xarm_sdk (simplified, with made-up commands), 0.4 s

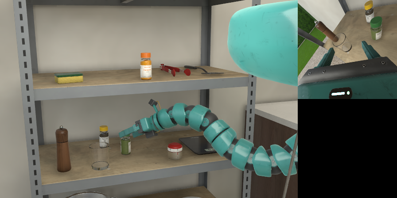R 656 376 934, 56 69 -46, 65 -71 -28, 86. Camera -539 642 1328, 94 -27 -20, -28 -96 -1
arm.set_servo_cartesian([655.6, 376.0, 934.1, -148.6, -57.7, 15.4])
arm.set_gripper_position(662)

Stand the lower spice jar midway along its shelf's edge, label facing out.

arm.set_servo_cartesian([725.0, 320.9, 928.5, -165.7, -63.4, 31.4])
